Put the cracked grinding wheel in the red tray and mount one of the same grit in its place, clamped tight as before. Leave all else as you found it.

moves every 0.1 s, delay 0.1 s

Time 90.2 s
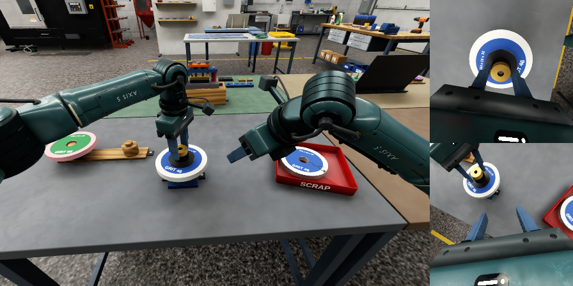C536 R515573336459578548576500565062e603566298 L477589359499600501478501403047e425542305 E496536

L500500500500440499500
L500500500500440500500
L500500500500441500500
L500500500500440500500
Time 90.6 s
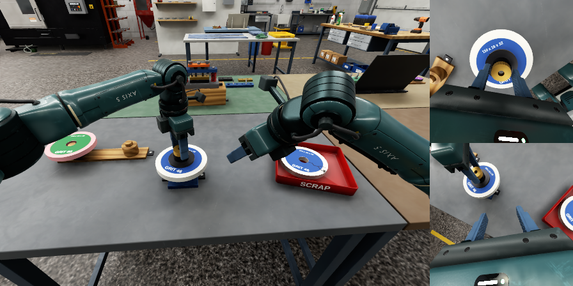C536 R515573336459578548576500565062e603566298 L477589359500600501562501422047e425543305 E496536

L500500500500440500500
L500500500500440500500
L500500500501441500500
L500500500501440500500
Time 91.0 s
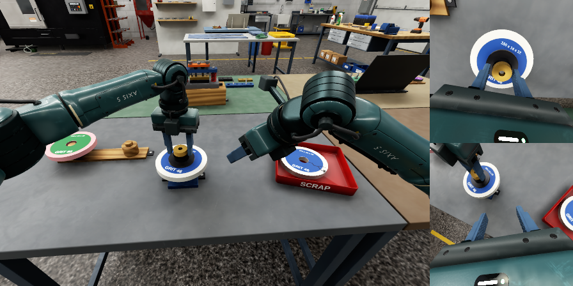C536 R515573336459578548576500565062e603566298 L477589359500600501600500500047e425543305 E496536

L500500500500440500500
L500500500500441500500
L500500500500441500500
L500500500500440499500
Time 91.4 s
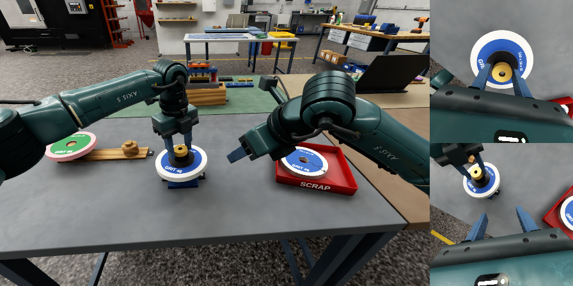C536 R515573336459578548576500565062e603566298 L477589359499600501563500578047e425543305 E496536

L500500500500441499500
L500500500500449500500
L500500500500460500500
L500500500500477500500
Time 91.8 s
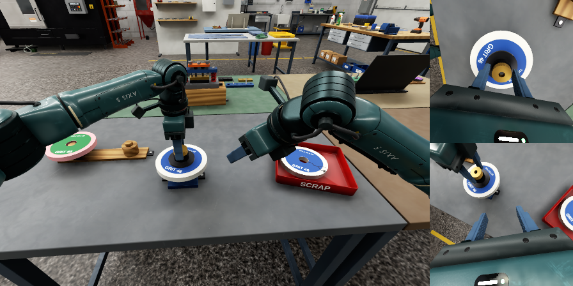C536 R515573336459578548576500565062e603566298 L477589359500600501484499599047e425543305 E496536

L500500500500492500500
hold
hold
L500500500500516500460
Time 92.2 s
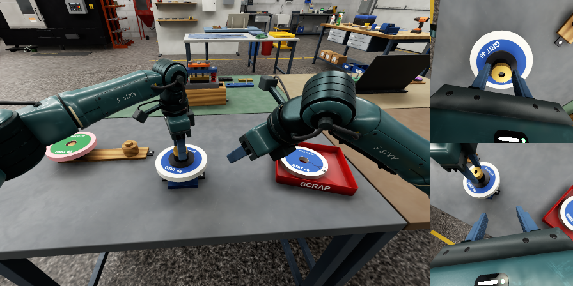C536 R515573336459578548576500565062e603566298 L477589359500600501463499593047e425543305 E496536

L500500500500533500460
L500500500500545500460
L501500499500553500490
L501500499500556500490
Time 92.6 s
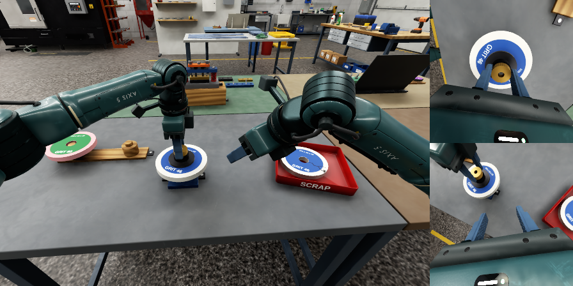C536 R515573336459578548576500565062e603566298 L477589360500600501505499600039e425543305 E496536

L501500498500558501490
L501500498500558501500
L501500498499557500500
L500500498499558500500
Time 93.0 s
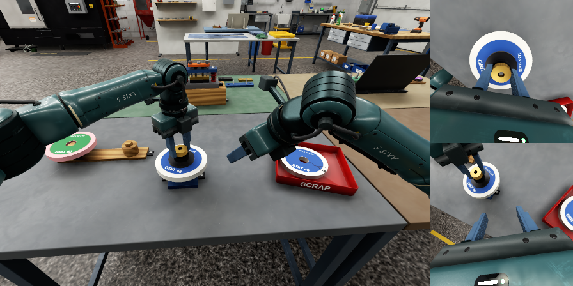C536 R515573336459578548576500565062e603566298 L477590360499600502578499563039e425543305 E496536

L500500497499558500500
L500500497499558501500
L499500497499557501500
L499500497500558501500
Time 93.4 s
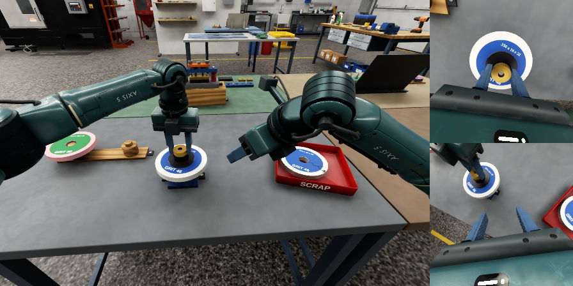C536 R515573336459578548576500565062e603566298 L477590360500600501598500482039e425543305 E496536

L499500497500557501500
L499500498499557501500
L499500498499558501500
L499500499500558501500
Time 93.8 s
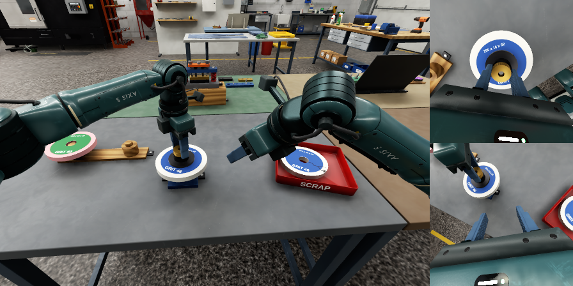C536 R515573336459578548576500565062e603566298 L477590360500600501550501414039e425543305 E496536

L499500499500557501500
L499500499500557501500
L499500499500558501500
L499500499500557501500
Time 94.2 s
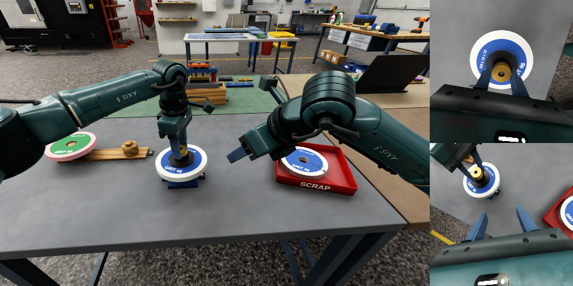C536 R515573336459578548576500565062e603566298 L477590360500600501467501406038e425543305 E496536

L499500499500557501500
L499500499500557501500
L499500499500556501500
L499500499500549501500
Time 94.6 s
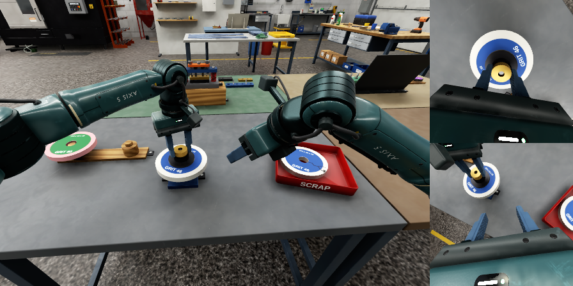C536 R515573336459578548576500565062e603566298 L477590360500600501407500464038e425542305 E496536

L499500499500540500500
L499500499500524500500
L499500500500510500500
hold
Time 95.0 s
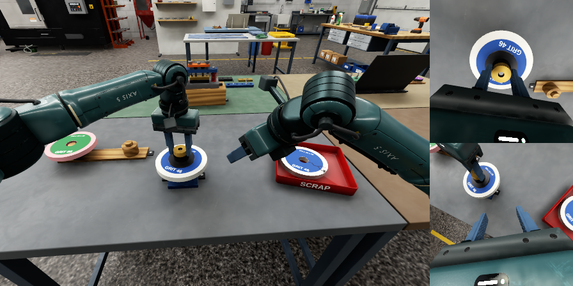C536 R515573336459578548576500565062e603566298 L477590359500600501402500518040e425542305 E496536

hold
L500500500500507500500
L500500500500513500500
L500500500500516500500
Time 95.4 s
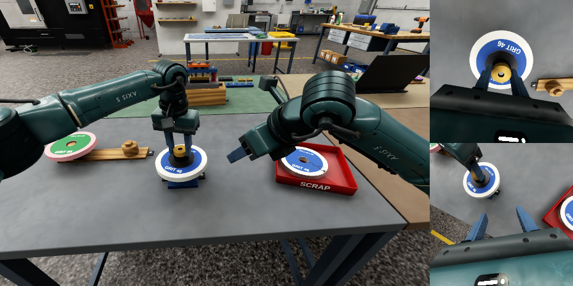C536 R515573336459578548576500565062e603566298 L477590359500600501403500524039e425542305 E496536

L500500500500516500500
L500500500500511500500
hold
hold
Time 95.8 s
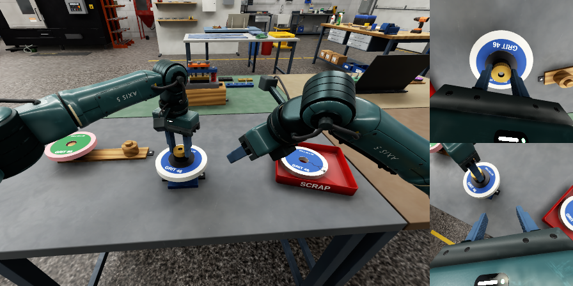C536 R515573336459578548576500565062e603566298 L477590360500600501409500541039e425542305 E496536

L500500500500502500523
hold
hold
hold
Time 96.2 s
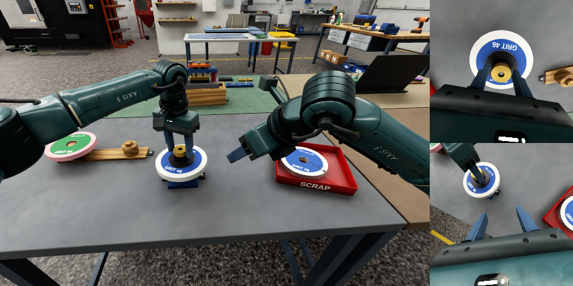C536 R515573336459578548576500565062e603566298 L477590360500600501409500542054e425542305 E496536

L500498500
L500489500
L498478499501500500500
L488470497506500499500
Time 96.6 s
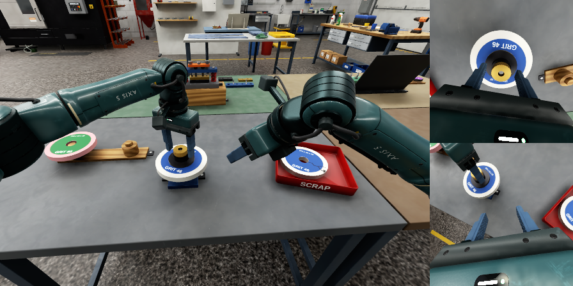C536 R515573336459578548576500565062e603566298 L477588359500600501410500543062e425541305 E496536

L476467495512500497500
L464470493518500495500
L459477491520500494500
L466486491517500495500
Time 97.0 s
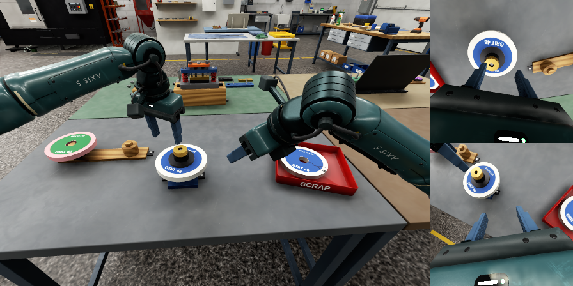C536 R515573336459578548576500565062e603566298 L468575357504598518410496543062e410536299 E496536

L477492493512500497500
L489497497506501499500
hold
L500501500500500500500
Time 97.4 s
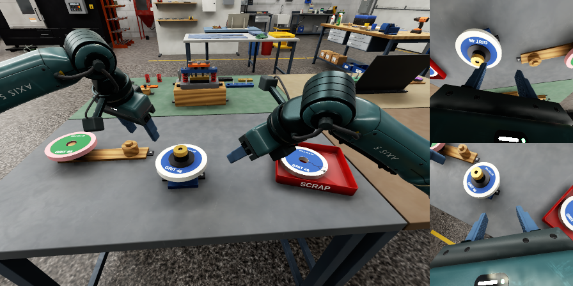C536 R515573336459578548576500565062e603566298 L457570355509593536410492542062e394537289 E496536

L500500500
hold
L500500500
hold
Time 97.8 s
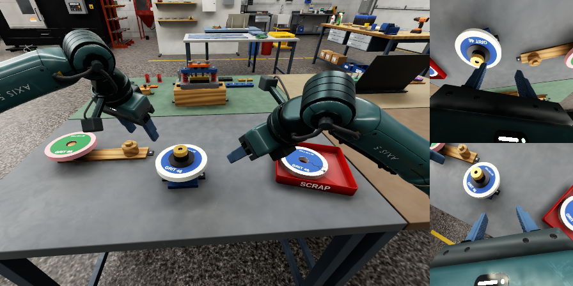C536 R515573336459578548576500565062e603566298 L457570355509593536410492542062e394538289 E496536

hold
hold
hold
hold
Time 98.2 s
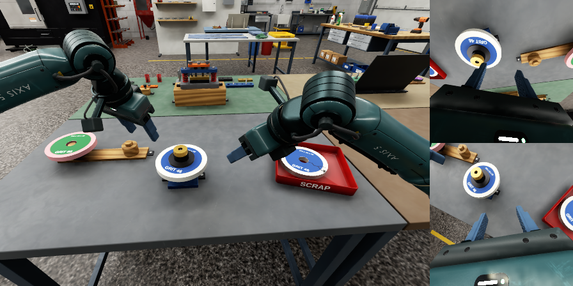C536 R515573336459578548576500565062e603566298 L457570355509593536410492542062e394538289 E496536

hold
hold
hold
hold
